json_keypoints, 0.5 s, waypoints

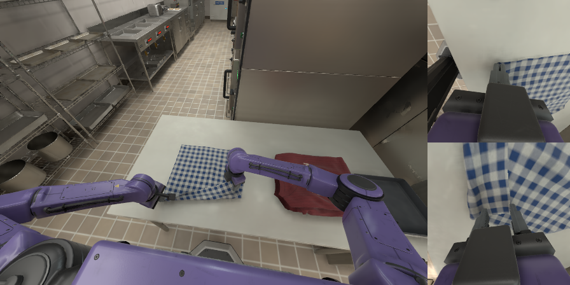R 433 -40 30, 0 0 -100, 86 52 0, 48. L 316 279 28, 18 1 -98, 96 -23 17, 2. Base. Head 8 50. Camera 127 11 691, 64 9 -77, 14 -99 0
{"right": {"points": [432.9, -40.0, 149.7, 404.0, -57.5, 29.6, 462.6, -22.2, 29.8]}, "left": {"points": [294.7, 278.6, 146.3, 326.5, 276.9, 30.1, 305.7, 281.8, 26.3]}, "base": [0.0, 0.0, 0.000], "head": [0.139, 0.871]}

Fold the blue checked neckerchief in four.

{"right": {"points": [430.6, -39.5, 138.6, 401.3, -56.6, 18.6, 460.7, -22.7, 18.7]}, "left": {"points": [294.7, 278.5, 146.3, 325.6, 277.0, 29.9, 306.4, 281.6, 26.5]}}
